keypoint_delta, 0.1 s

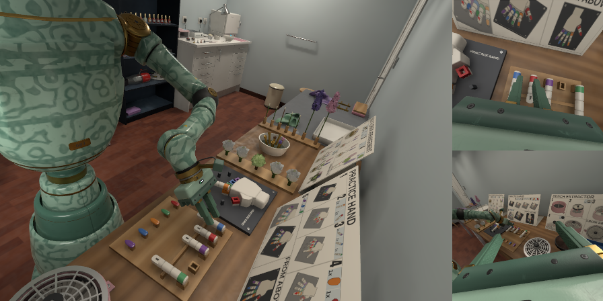R -404 211 182, 97 20 13, 14 -5 -99, 110. L 49 487 437, 55 79 -28, -47 2 -88, 21. Base. Camera 572, 9 53 84, 98 -18 0

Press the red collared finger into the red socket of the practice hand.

R500500500500500501500500501 L497508484500499497500499497 B500500500
